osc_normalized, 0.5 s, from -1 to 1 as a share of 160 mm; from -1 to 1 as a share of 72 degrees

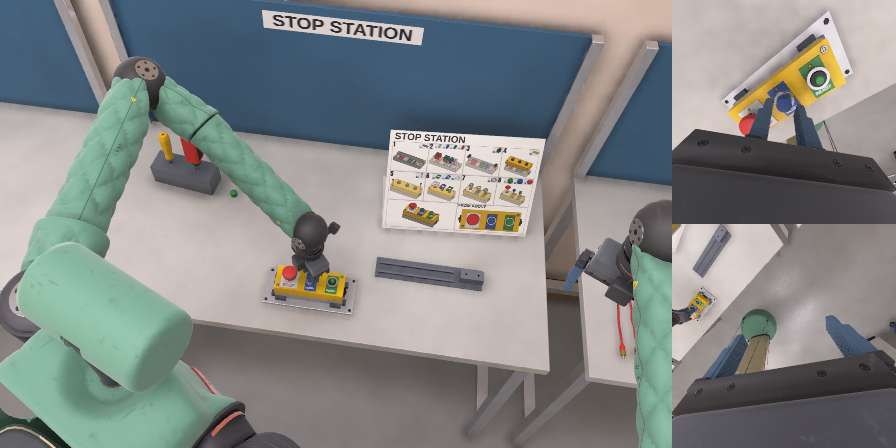R 605 -533 648, 0 0 -100, 0 -100 0, 110. L 592 60 103, 0 0 -100, -36 -93 0, 30. Base. Camera 1 -429 1525, 45 31 -84, 59 -80 2

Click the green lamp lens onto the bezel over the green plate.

[-0.001, -0.003, 0.000, 0.000, 0.000, 0.000, -1.00, 0.107, 0.332, 0.157, 0.000, 0.000, 0.000, 0.31, 0.000, 0.000, 0.000]
